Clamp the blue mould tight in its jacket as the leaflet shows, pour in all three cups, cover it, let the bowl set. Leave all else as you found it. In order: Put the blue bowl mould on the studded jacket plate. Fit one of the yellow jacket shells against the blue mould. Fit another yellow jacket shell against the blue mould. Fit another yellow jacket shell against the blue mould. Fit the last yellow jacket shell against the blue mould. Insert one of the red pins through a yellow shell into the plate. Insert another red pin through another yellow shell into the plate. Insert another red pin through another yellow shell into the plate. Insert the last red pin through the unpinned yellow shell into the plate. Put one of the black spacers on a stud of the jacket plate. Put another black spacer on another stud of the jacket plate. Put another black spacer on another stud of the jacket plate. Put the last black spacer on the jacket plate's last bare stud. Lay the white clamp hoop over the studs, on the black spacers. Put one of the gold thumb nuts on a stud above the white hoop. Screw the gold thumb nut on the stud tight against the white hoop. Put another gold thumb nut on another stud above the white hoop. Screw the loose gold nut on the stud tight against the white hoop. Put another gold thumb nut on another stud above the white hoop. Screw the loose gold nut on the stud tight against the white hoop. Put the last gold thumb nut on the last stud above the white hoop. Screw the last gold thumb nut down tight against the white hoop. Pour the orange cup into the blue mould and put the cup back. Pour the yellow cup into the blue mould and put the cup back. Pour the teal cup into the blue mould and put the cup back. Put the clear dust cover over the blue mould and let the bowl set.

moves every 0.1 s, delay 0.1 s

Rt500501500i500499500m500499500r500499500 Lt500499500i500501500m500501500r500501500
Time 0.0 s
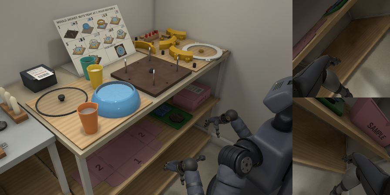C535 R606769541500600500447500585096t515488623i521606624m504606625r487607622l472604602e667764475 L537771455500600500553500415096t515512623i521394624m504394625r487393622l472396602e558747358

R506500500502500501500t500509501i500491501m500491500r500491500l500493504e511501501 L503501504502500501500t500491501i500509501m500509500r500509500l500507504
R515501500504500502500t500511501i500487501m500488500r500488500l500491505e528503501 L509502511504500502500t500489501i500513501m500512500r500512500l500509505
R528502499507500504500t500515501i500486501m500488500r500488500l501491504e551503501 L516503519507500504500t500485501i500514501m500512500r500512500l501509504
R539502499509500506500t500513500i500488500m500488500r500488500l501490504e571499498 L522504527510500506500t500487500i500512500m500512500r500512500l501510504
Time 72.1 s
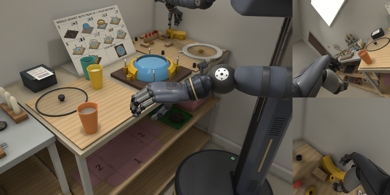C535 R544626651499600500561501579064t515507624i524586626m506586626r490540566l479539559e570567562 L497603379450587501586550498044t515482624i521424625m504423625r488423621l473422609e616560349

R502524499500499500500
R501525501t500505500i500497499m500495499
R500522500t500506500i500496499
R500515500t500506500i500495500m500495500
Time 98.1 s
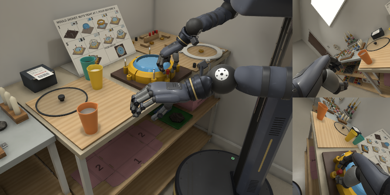C535 R522629491500600499400500494023t515528625i524565625m506566625r490541563l478540557e602577553 L497603379450587501586550498044t515482624i521424625m504423625r488423621l473422609e616560349

Rr500500502l500500501
R500499500
R500499500
Rr500499501
Rl501499501
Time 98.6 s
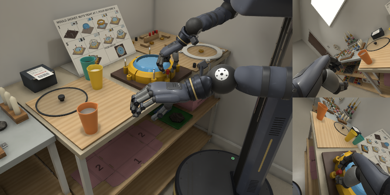C535 R522629491500600499400500494023t515528625i523565625m506566625r490541566l478540559e602577553 L497603379450587501586550498044t515482624i521424625m504423625r488423621l473422609e616560349

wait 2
R500492500
R500485500t500505500i500496500m500495500
R499486500t500506500
R497492500t500506500i500495500m500494500
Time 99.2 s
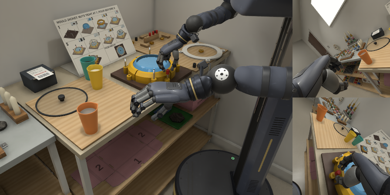C535 R522625491500600499400500494021t515529625i523565625m506565626r490540566l479539560e601577554 L497603379450587501586550498044t515482624i521424625m504423625r488423621l473422609e616560349

Rt500506500i500495500m500494500
Rt500505500i500495500m500494500
Rt500505500i500495500m500494500
R500501500t500505500i500495500m500494500
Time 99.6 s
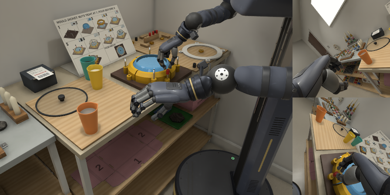C535 R521623491500600499400500494007t515536625i523558625m506557626r490540566l479539560e600577554 L497603379450587501586550498044t515482624i521424625m504423625r488423621l473422609e616560349

Rt500506500i500495500m500495500
R500501500t500503500i500496500m500499500
R500503500t500506498i500498499m500497498r500500499l500500499
R500505500t501510496i499496498m499494497r500500497l500500498
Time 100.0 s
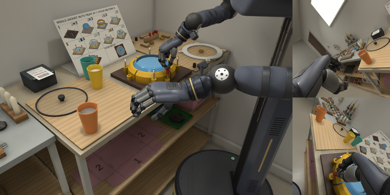C535 R521624491500600499400500494000t515541625i524553626m507552626r490540566l479539560e600577554 L497603379450587501586550498044t515482624i521424625m504423625r488423621l473422609e616560349

R501506501t501514494i499494497m499492496l501500497
R502507501t501510496i499496498m499494497r500500497
R502509502t501512496i499495498m500494497r500500497l501501497
R502512502r500500497
